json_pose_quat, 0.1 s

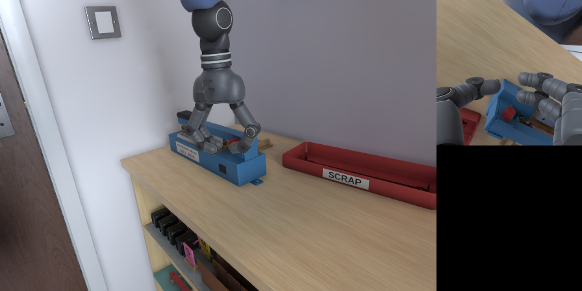R 623 -109 108, 0 0 -100, -43 90 0, 24, tips 0 -24 159, 15 22 160, -15 23 160. Camera 263 -570 339, 56 75 -35, 77 -62 -10
{"arm": {"position": [0.623, -0.109, 0.108], "rotation": [0.000, -0.221, 0.975, 0.002], "gripper": 0.024, "thumb": [0.000, -0.024, 0.159], "index": [0.015, 0.022, 0.160], "middle": [-0.015, 0.023, 0.160]}}

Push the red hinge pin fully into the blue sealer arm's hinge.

{"arm": {"position": [0.621, -0.109, 0.114], "rotation": [-0.001, -0.220, 0.975, 0.002], "thumb": [0.000, -0.025, 0.159]}}
